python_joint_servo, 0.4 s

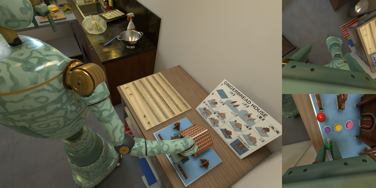R joints -24 28 68 71 67 -107 -80, 15 -683 67, -1 0 -100, 71 -71 0, 21. L joints 136 51 -110 117 158 -112 99, 347 223 520, 0 0 -100, 0 -100 0, 110. Torso joints 533. Base. Camera -287 -529 942, 62 16 -77, 29 -96 3
right.servo_j([-0.420, 0.483, 1.192, 1.242, 1.169, -1.860, -1.390])
right.gripper.move(0.021)
left.servo_j([2.380, 0.882, -1.926, 2.041, 2.764, -1.960, 1.722])
left.gripper.move(0.110)
torso.move(0.533)
base.move(0.000, 0.000, 0.000)

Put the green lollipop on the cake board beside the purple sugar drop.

right.servo_j([-0.420, 0.483, 1.194, 1.240, 1.173, -1.855, -1.396])
right.gripper.move(0.036)
